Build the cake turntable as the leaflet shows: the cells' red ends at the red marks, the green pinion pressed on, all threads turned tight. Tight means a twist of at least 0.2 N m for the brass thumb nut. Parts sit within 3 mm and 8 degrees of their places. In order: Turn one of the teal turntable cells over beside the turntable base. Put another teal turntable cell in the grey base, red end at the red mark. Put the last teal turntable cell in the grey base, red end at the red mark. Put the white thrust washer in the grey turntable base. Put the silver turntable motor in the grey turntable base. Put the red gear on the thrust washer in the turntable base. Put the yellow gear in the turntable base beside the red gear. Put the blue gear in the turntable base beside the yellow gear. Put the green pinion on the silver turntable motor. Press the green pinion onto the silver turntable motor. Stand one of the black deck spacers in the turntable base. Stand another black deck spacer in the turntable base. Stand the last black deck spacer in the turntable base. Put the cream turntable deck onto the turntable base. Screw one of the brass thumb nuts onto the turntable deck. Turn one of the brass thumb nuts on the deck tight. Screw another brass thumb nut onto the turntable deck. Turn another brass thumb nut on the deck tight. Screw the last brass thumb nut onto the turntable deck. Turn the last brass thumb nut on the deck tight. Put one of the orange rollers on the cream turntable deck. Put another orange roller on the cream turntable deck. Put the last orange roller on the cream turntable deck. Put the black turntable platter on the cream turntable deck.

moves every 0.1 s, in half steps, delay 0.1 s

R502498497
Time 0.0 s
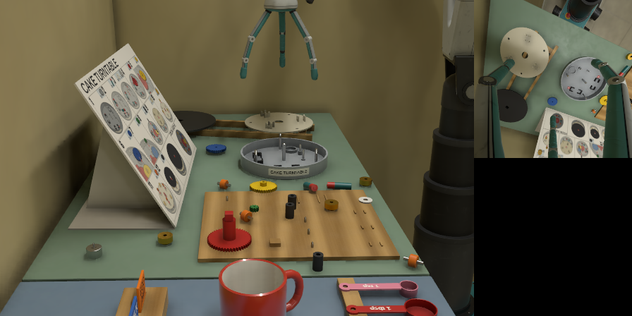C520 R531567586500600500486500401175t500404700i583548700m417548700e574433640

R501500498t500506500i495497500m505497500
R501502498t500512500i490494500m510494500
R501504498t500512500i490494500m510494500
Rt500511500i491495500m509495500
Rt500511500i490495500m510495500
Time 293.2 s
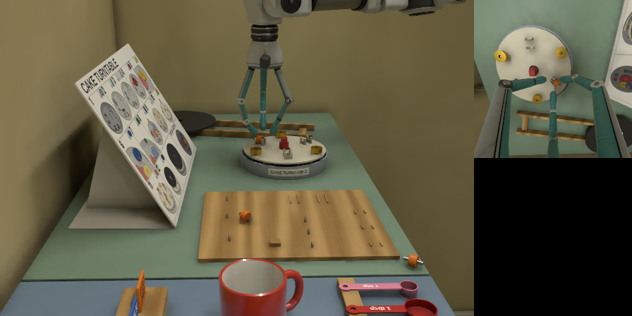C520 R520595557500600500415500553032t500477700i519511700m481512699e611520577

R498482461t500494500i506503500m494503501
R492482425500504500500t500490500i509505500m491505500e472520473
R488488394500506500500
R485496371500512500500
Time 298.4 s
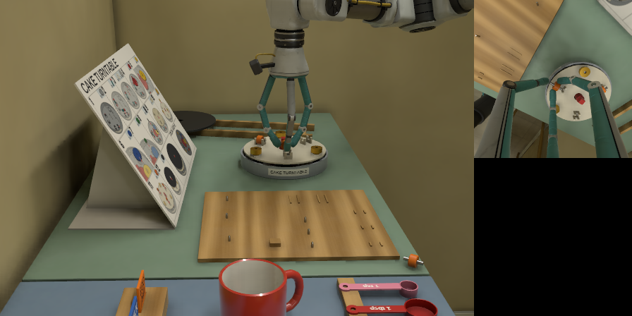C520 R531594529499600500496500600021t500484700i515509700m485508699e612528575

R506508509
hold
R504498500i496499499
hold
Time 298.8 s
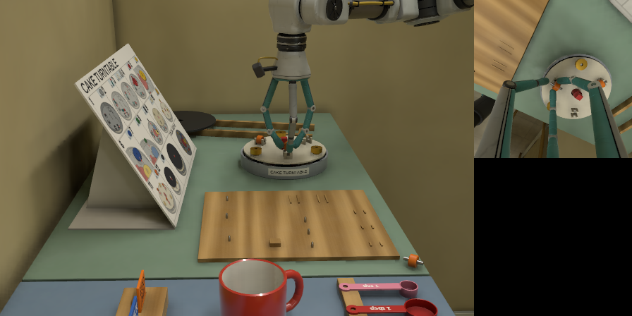C520 R533596532499600500497500600021t500484700i515509700m485508699e614526577

R503498499m505500500
hold
Ri495498498m505499499
hold
R503498499
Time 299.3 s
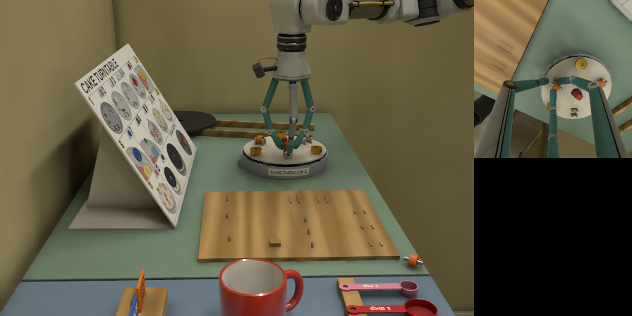C520 R533596533500600500497500600020t500484700i515508700m486509700e614526577

R504504500
R503510502500502500500
R503514502i495500499
R503514499
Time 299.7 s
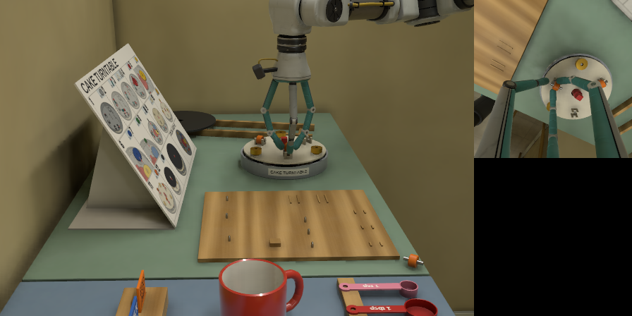C520 R533597533500600500497500600020t500484700i514507699m485508700e614526577

R504510498m505499498
hold
Ri495500499
hold
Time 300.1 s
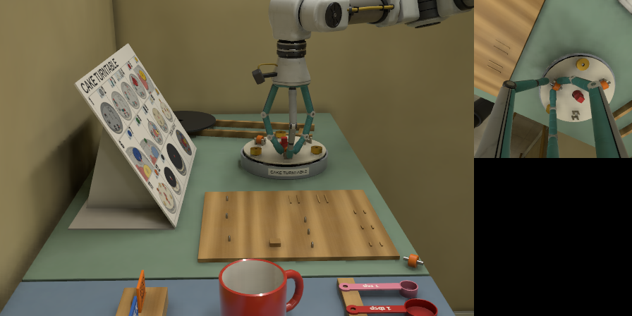C520 R533600533500600500498500600020t500484700i515508699m486508699e614527577

hold
hold
Ri494500499
R503498499t500495500i499503499m499502499
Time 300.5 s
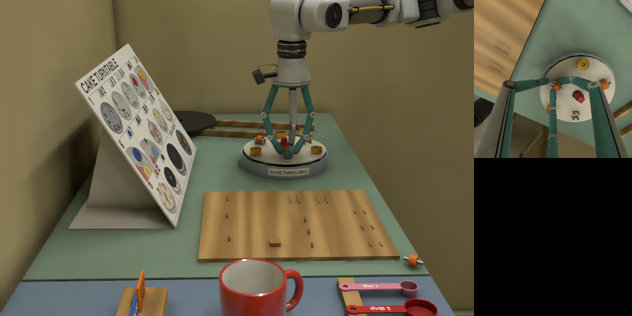C520 R533600533500600500498500600020t500484700i515508700m486508699e614527577

R503500499t500494500i500504499m497503499
Ri501504499m497503499
R503500499i502503500m497502501
R503492499m497501501
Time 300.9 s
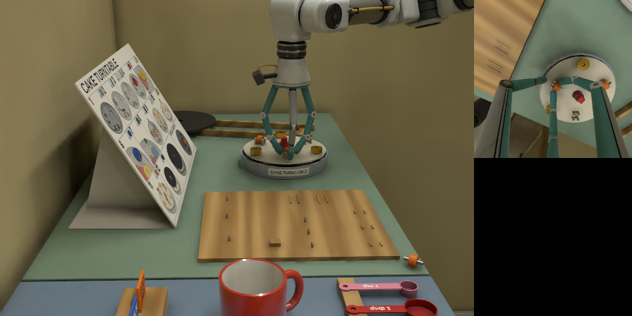C520 R533600533500600500498500600029t500478700i516512699m483511698e614527577

R503482499i502500500
R501472498i502499500
R501466498
R502470497
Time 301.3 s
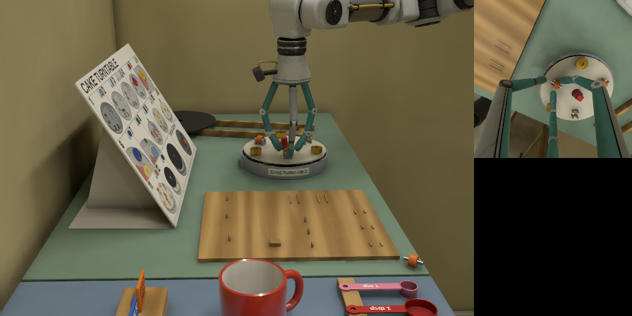C520 R533598533500600500498500600032t500478700i519512699m481512699e614526577

R503478499
hold
R503494499
hold
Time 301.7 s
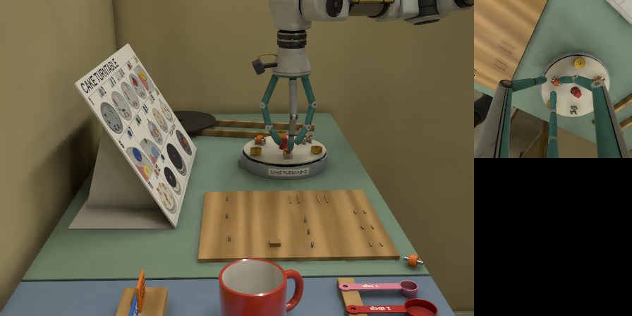C520 R533595533500600500498500600032t500478700i519512699m481512699e614525577

hold
R509490485t500494499i505502500m495502500
R517484466500498500500t500489499i509505500m491505500
R530482432500492500500t500491500
R542488406500486500500
R553494384500474500500
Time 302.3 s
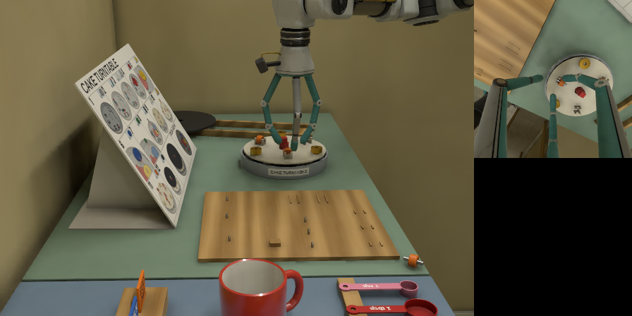C520 R535593528500600500496500600050t500468699i527516699m473516699e613526576

R555498376500464500500
R557498373500456500500
R557496373500454500500
R557498373501452498500e464540447
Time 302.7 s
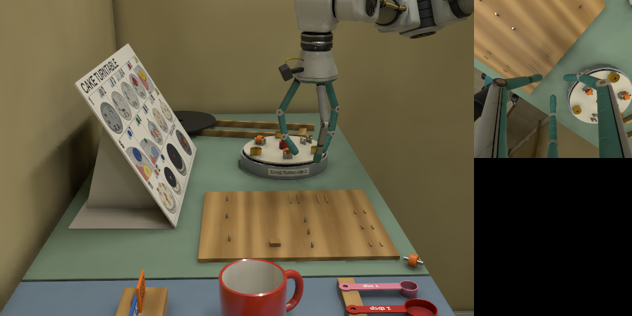C520 R543593508499600500478500598052t500467700i528517699m472516699e610533571

R557498373501452498500e457522448
R555496372500452500500e453506447
R557496373498454499500e449498445
R557496373498454499500e447494441
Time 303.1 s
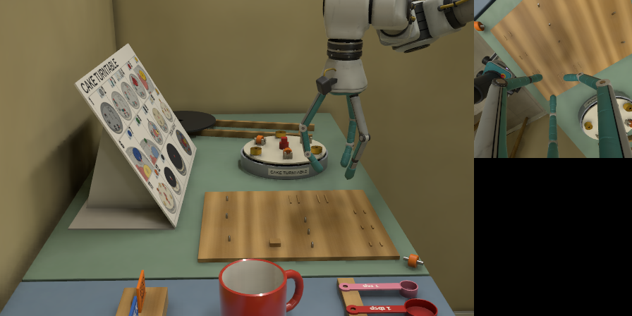C520 R552593487500600501452499588052t500467700i528517699m472516699e602538561

R557498373498454499500e444490435
R557498373498454499500e446492427
R557498373498454499500e446490420
R556498375500460500500e449494412
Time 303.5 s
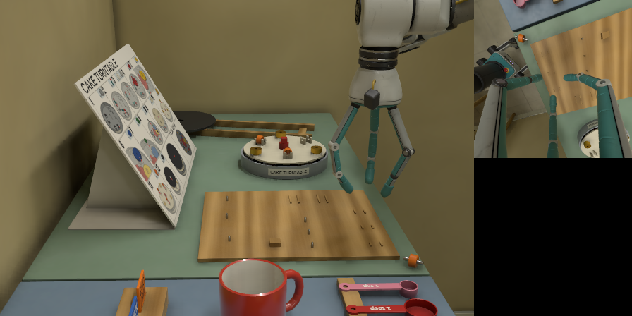C520 R561593465500600500430500571052t500467700i528517699m472516699e592537549

R555502376500468500500e451490408
R550522388500480500500e462496418
R544544405498488499500e479512428
R532560437e495524455
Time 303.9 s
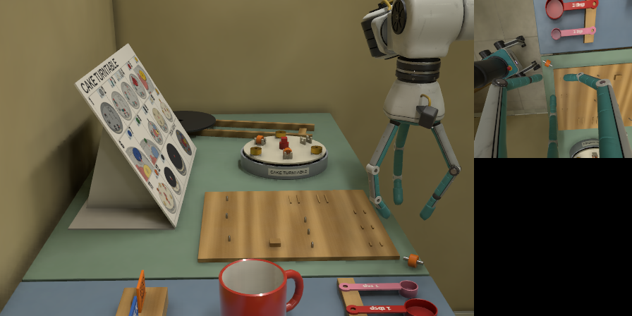C520 R570594444500600501417500556052t500467700i528517699m472516699e584536533

R518558467
R508540486
hold
hold
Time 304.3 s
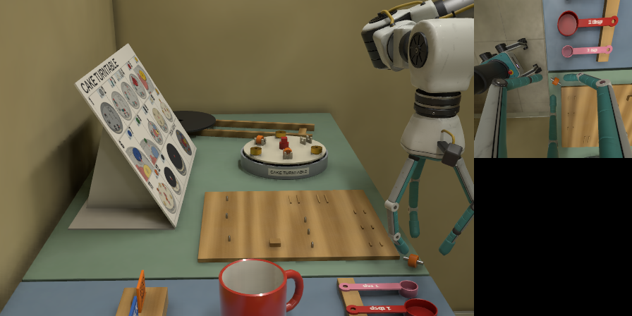C520 R574603436501600501416500554052t500467700i528517699m472516699e583540526

hold
hold
R502510501499502502500t500506500i496497500m504497500
R503524502t500511500i491494500m509494500
R503534502t500512500i491494500m510494500
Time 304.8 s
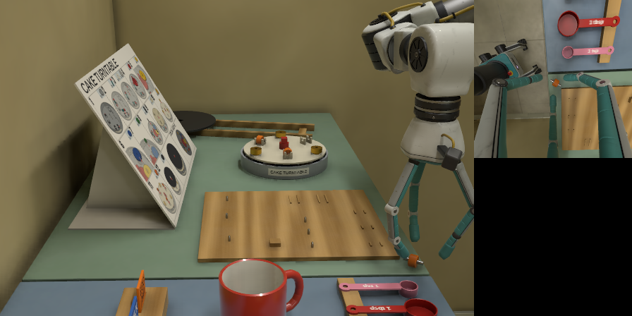C520 R574604436500600500416500554050t500469700i527516699m473516699e583541527

R503532502t500506500i490494500m510495500
R503520499t500505500i497498500m504498500
R503510499502500501500t500504500i496498500m503498500
Rt500505499i497498499m504498499
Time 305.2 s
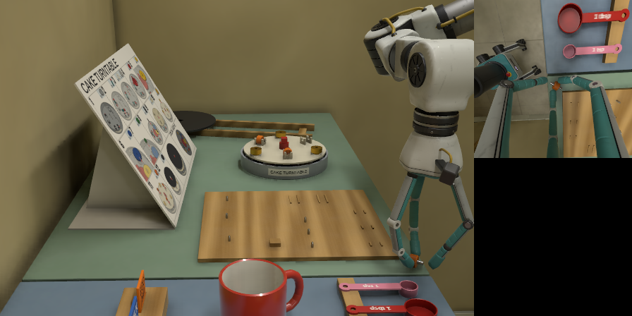C520 R574610436500600500416500554024t500480700i516509699m484509699e585543527

Rt500501500i499500500m501499500
Rt500502499i497499499m503499499
Rt500506498i492496497m508496497
Rt500508498i490495497m510495497
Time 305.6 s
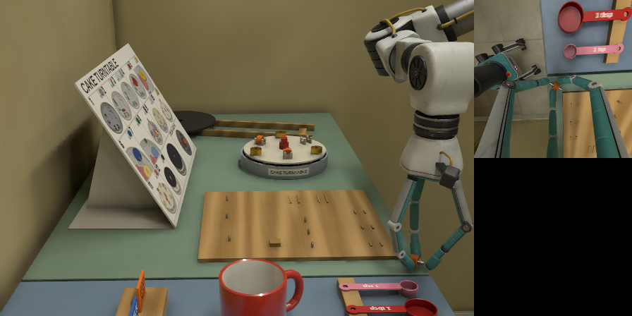C520 R574610436500600500416500555021t500484699i515508699m485508699e585543527

Rm510495497
hold
Rt500503499i492497498m508497498
R503488499t500501500i495499499m504499499
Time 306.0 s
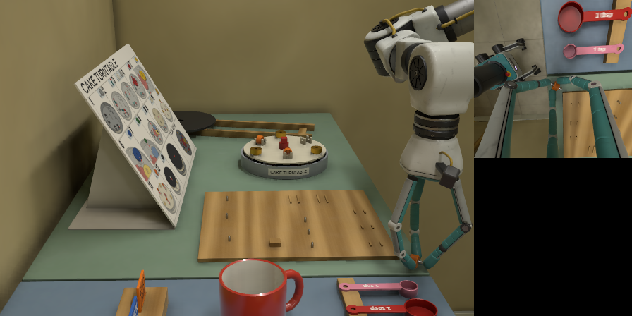C520 R574610436500600500416500555016t500488698i514507699m486507699e585543527

R503472499t500499500i497500499m503499499
R500446507i498500499m502500499
R496420521t500499500i498500500
R490412550
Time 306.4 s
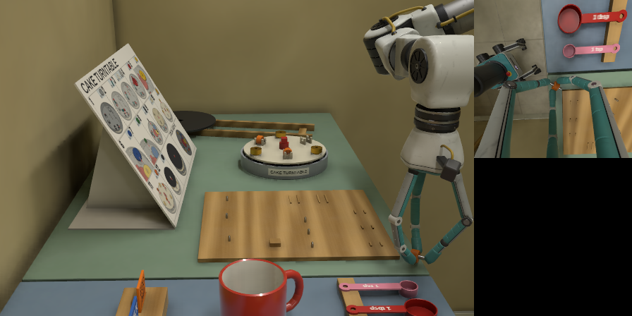C520 R574607437500600500416500554018t500487699i515508699m485507699e584542527

R481426587500496500500t500504499i493497498m507497498
R478454616500488500500i492496498m508496498e527446613
R473476631500478500500t500504499e542444627
R473490636501468498500t500502499i494498498m506498498
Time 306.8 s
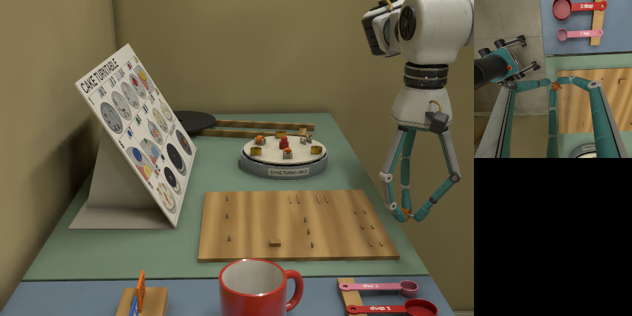C520 R571595449499600500415500553017t500488698i515507699m486507699e585535539

R473496636501460498500t500501500i496499499m504499499
R473498636501456498500t500499500i497500499m503500499
R473496636500454500500
R473498636502454501500i498501499m502500499
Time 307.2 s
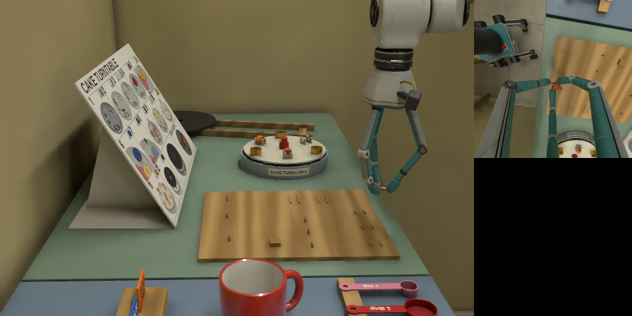C520 R566594472500600500406500534018t500487699i515507699m486507699e595525559

R471496635502454501500i498500499
R471498635502454501500t500502500i495498499m505498499
R473496636500454500500t500505499i491496498m509496498
R472498638500452500500t500506498i490495497m510495497
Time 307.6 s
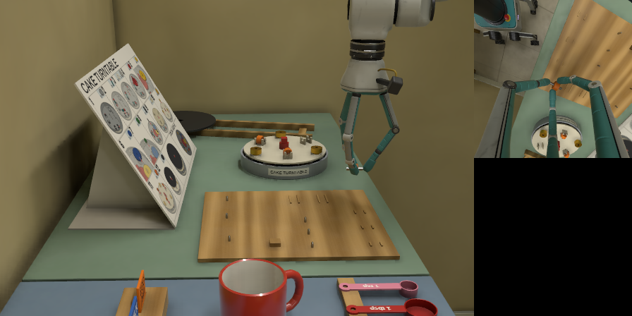C520 R561594496500600500400500507018t500487698i515508699m485507699e607515575

R472496638500452500500t500504499i492497498m508497498
R470496636502452501500t500501499i495498498m505498498
R471496635502454501500t500499500i496499499m504499499
R473498636502454501500i497500499m503500499
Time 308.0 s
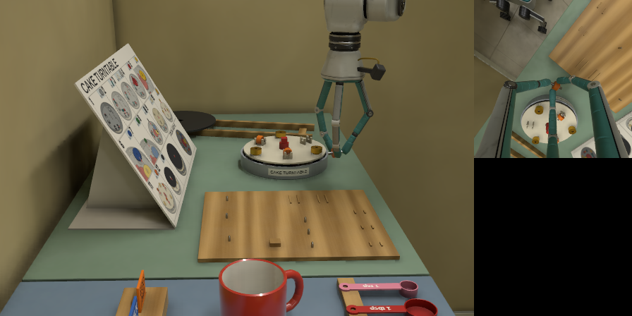C520 R556594519500600499402500479016t500488698i515507699m486507699e619505584

R473498636502456501500m502500499
R473496636502462501500i497500499
R472496633502470501500t500501500i496499499m504499499
R476502615500482500500t500503499i494497498m506497498
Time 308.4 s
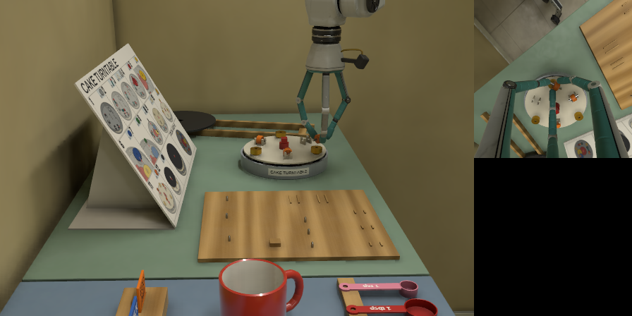C520 R551594543500600500411500455018t500487698i515508699m485507699e628498589

R484514584t500504499i493497498m508497498
R492520547t500503499m507497498
R497514520502498501500t500502500i494498498m506498499
Rt500501500i495498499m505499499
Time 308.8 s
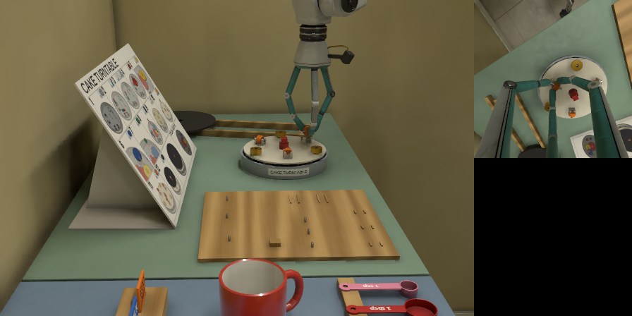C520 R547596559500600499414500448016t500488698i514507699m486507699e630495590

Rt500500501i496499499m504499499
Rt500499500i497500499m503500499
Ri498500499m502500499
Rt500499500i499500500m501500500
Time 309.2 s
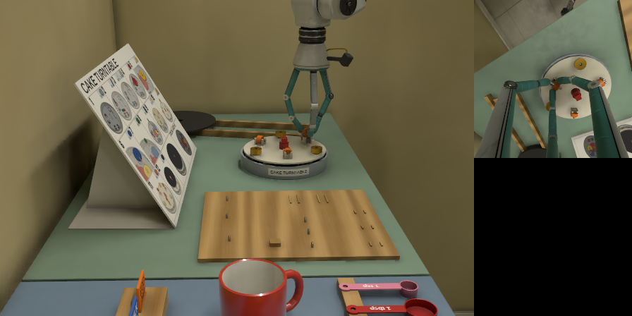C520 R547597560500600500415500448017t500487699i515508699m486507699e630496590

R502502497
R500510496500498500500t500501500i496499499m504499499
R500516496t500498501i499500500m501501500
R501516498i499500500
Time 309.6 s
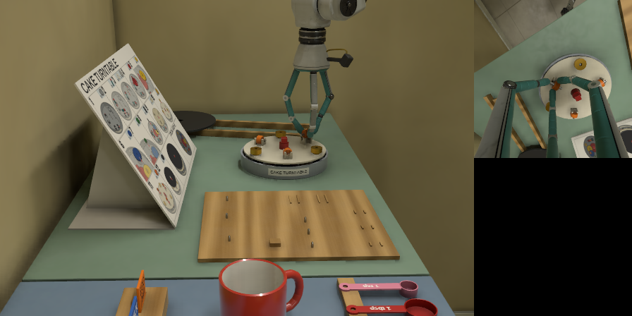C520 R547597560500600500415500448019t500486699i515508699m485507699e630496589

hold
Rt500499500i498501500
hold
Ri497501500m502501500
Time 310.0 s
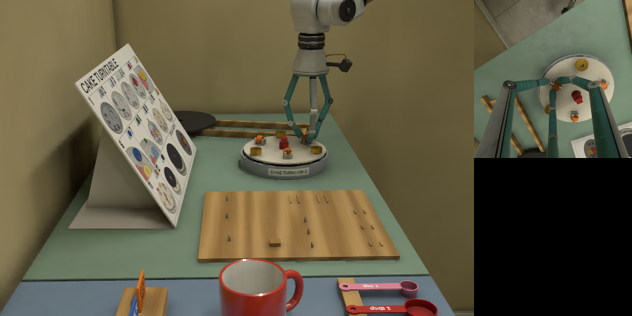C520 R547600560500600500415500447021t500484700i515508700m485508700e629497589

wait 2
R502500497t500494500i503503499m497504500
R502502497i504504499m496505500
Ri505504499m495504500
R503498499i503501500m498500500
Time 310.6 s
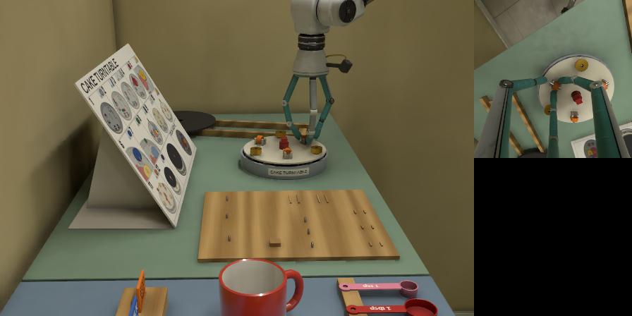C520 R546600559500600500415500447030t500478700i518512699m482512700e629497589

R503488499
R503476499
R503468499
R503466499
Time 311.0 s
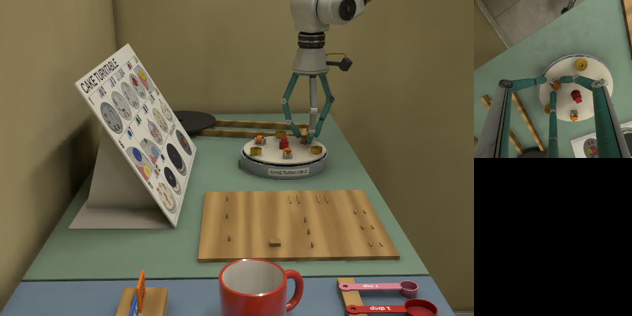C520 R546599559500600500415500447033t500478700i520512699m481512700e629496589

R503474499
hold
hold
hold
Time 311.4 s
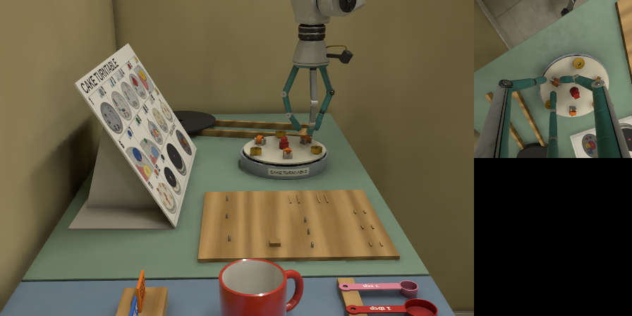C520 R546595560500600500415500447033t500478700i520512699m481512700e630495590

hold
R493488500
R476480501
R445480506
R418488508
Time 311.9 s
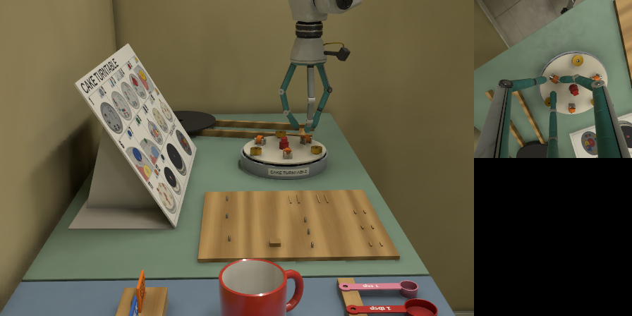C520 R544593560500600500415500447033t500478700i520512699m481512700e629496589

R398494512
R395498510e419560452
R417506510
R445512506
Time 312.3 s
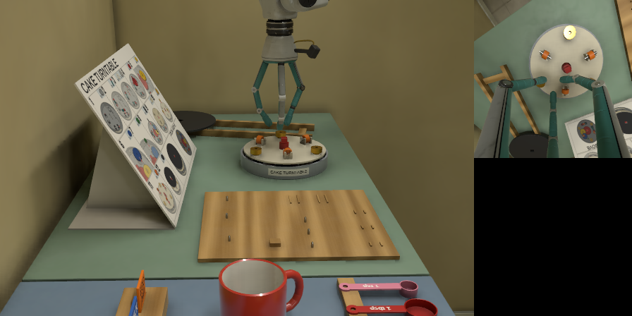C520 R527593562501600499415500447033t500478700i520512699m481512700e618505584

R475512503
hold
hold
hold
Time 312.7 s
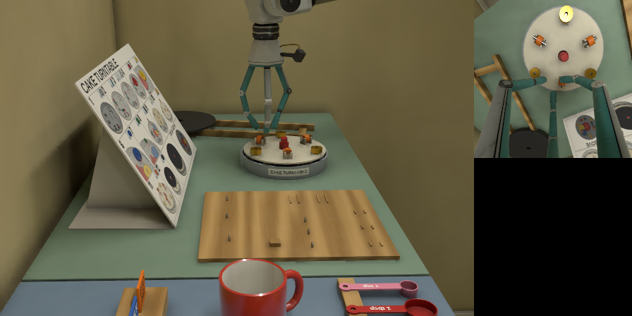C520 R522595563500600500415500447033t500478700i520512699m481512700e612509580

hold
hold
B501495500
B504487500
B507476500
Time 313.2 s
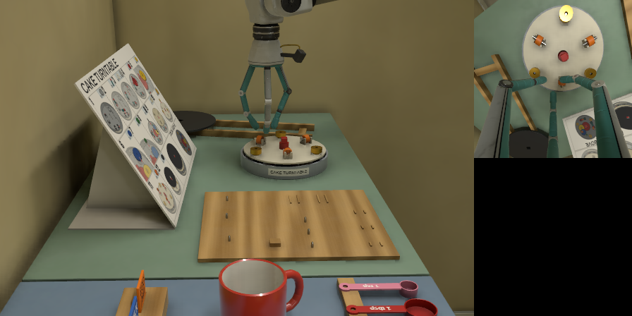C520 R522595563500600500415500447033t500478700i520512699m481512700e612509580

B509465500
B511456500
B513449500
B514445500
